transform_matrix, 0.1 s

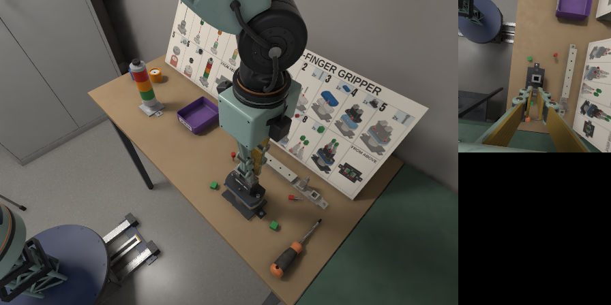R 687 -515 178, 1 1 -100, 100 0 1, 13. Base. Camera 428 -722 687, 40 44 -80, 73 -69 -1
matrix: 0.003 1.000 0.006 0.687 1.000 -0.003 0.011 -0.515 0.011 0.006 -1.000 0.178; gripper: 0.013
base: 0.000 0.000 0.000

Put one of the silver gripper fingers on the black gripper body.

matrix: 0.003 1.000 0.005 0.687 1.000 -0.003 0.012 -0.515 0.012 0.005 -1.000 0.178; gripper: 0.026
